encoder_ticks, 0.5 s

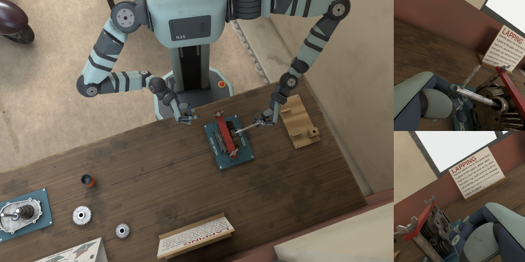R joints 49 45 58 131 -66 25 -70, 377 -14 101, 28 94 -17, 96 -29 -1, 0, tips 17 37 67, 15 40 104, 5 37 62, -8 34 55. L joints 121 77 13 124 -18 3 -13, 438 204 107, 18 -94 -29, -90 -27 34, 0, tips 12 -52 97, 18 -35 103, 4 -24 94, -9 -37 46. Torso joints 770. Base. Camera 834 -45 1335, -31 2 -95, 13 99 -2
2607,2560,2710,3538,1292,2333,1255,0,17,37,67,15,40,104,5,37,62,-8,34,55,3427,2923,2193,3459,1841,2081,1905,0,12,-52,97,18,-35,103,4,-24,94,-9,-37,46,770,0,0,2048

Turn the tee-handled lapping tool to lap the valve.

2604,2559,2710,3540,1288,2332,1249,0,18,37,68,15,40,104,5,37,62,-8,34,55,3031,2775,2331,3230,1308,1894,1542,0,19,-71,82,14,-21,94,3,-23,94,-9,-36,47,770,0,0,2048
